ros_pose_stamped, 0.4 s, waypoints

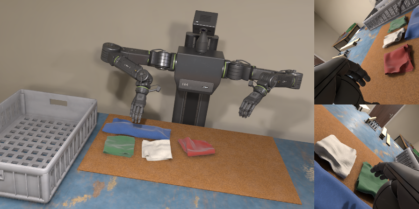R 470 -262 93, 7 0 -100, 100 -3 7, 81, tips 12 -24 95, 18 102 96, 3 102 98, -11 103 94, -24 99 76. L 445 232 178, 13 -11 -99, -75 63 -17, 40, tips 13 -13 104, 18 -66 105, 3 -65 105, -11 -66 102, -23 -68 92. Base. Camera 1856 -92 807, -91 -6 -41, -11 99 10
right_pose: {position: {x: 0.4698, y: -0.2622, z: 0.0926}, orientation: {x: 0.719, y: 0.694, z: 0.024, w: 0.025}}
right_gripper: {position: 0.0806}
right_thumb: {thumb_x: 0.0124, thumb_y: -0.0239, thumb_z: 0.0952}
right_index: {index_x: 0.0180, index_y: 0.1022, index_z: 0.0961}
right_middle: {middle_x: 0.0031, middle_y: 0.1023, middle_z: 0.0975}
right_ring: {ring_x: -0.0108, ring_y: 0.1034, ring_z: 0.0940}
right_little: {little_x: -0.0241, little_y: 0.0995, little_z: 0.0764}
left_pose: {position: {x: 0.4445, y: 0.2321, z: 0.1775}, orientation: {x: -0.420, y: 0.903, z: -0.079, w: 0.034}}
left_gripper: {position: 0.0400}
left_thumb: {thumb_x: 0.0127, thumb_y: -0.0129, thumb_z: 0.1044}
left_index: {index_x: 0.0180, index_y: -0.0656, index_z: 0.1050}
left_middle: {middle_x: 0.0033, middle_y: -0.0654, middle_z: 0.1053}
left_ring: {ring_x: -0.0107, ring_y: -0.0663, ring_z: 0.1024}
left_little: {little_x: -0.0232, little_y: -0.0677, little_z: 0.0918}
base: {forward: 0.0000, left: 0.0000, turn_left: 0.000}

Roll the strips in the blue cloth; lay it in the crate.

right_pose: {position: {x: 0.4644, y: -0.2628, z: 0.0623}, orientation: {x: 0.719, y: 0.695, z: 0.024, w: 0.025}}
right_thumb: {thumb_x: 0.0123, thumb_y: -0.0188, thumb_z: 0.0984}
right_index: {index_x: 0.0180, index_y: 0.0954, index_z: 0.1006}
right_middle: {middle_x: 0.0031, middle_y: 0.0955, middle_z: 0.1020}
right_ring: {ring_x: -0.0108, ring_y: 0.0965, ring_z: 0.0984}
right_little: {little_x: -0.0240, little_y: 0.0933, little_z: 0.0815}
left_pose: {position: {x: 0.4444, y: 0.2321, z: 0.1776}, orientation: {x: -0.420, y: 0.903, z: -0.079, w: 0.034}}
left_thumb: {thumb_x: 0.0127, thumb_y: -0.0130, thumb_z: 0.1044}
left_index: {index_x: 0.0178, index_y: -0.0651, index_z: 0.1058}
left_middle: {middle_x: 0.0034, middle_y: -0.0658, middle_z: 0.1051}
left_ring: {ring_x: -0.0101, ring_y: -0.0665, ring_z: 0.1018}
left_little: {little_x: -0.0229, little_y: -0.0677, little_z: 0.0919}
